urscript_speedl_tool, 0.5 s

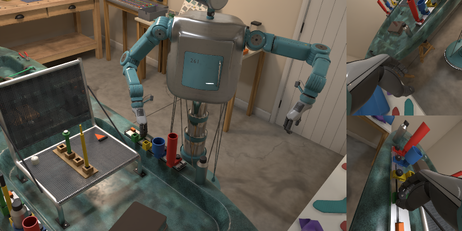R -96 1036 1374, 1 100 0, 26 0 -97, 21, tips 14 26 124, 24 62 125, 6 63 126. L 595 820 1191, 24 95 19, 75 -31 59, 40, tips 15 -19 124, 24 -74 125, 6 -74 126. Base. Camera 1066, 4 55 83, 100 -6 0

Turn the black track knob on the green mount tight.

speedl(in_tool([0.000, -0.001, 0.001, 0.01, -0.01, -1.59]), a=5) # right
rq_move(179) # right
set_thumb([-0.007, -0.021, 0.004]) # right
set_index([0.002, 0.015, 0.002]) # right
set_middle([0.000, 0.017, 0.004]) # right
speedl(in_tool([0.000, 0.000, 0.000, 0.00, 0.00, 0.00]), a=5) # left
rq_move(149) # left
set_thumb([0.000, 0.000, 0.000]) # left
set_index([0.000, 0.000, 0.000]) # left
set_middle([0.000, 0.000, 0.000]) # left
set_base([0.000, 0.000, 0.000])
